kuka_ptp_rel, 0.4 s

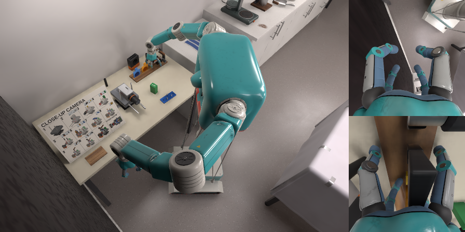R joints 36 56 -71 36 101 -51 -110, 400 -611 829, 0 0 -100, 0 100 0, 80, tips 0 -72 123, 71 0 123, 0 22 123, -22 0 123. L joints 99 76 -114 105 -76 62 -68, 440 373 1133, 0 0 -100, -29 -96 0, 53, tips 0 33 123, 33 0 123, 0 -33 123, -33 0 123. Torso joints 643. Base. Camera 289 725 2064, -4 -56 -83, -100 1 4

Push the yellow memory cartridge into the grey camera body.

R: GRIP(64.1)
R: SET_middle({middle_x 0.0, middle_y -16.7, middle_z -3.4})
R: SET_ring({ring_x 16.7, ring_y 0.0, ring_z -3.4})
L: GRIP(53.0)
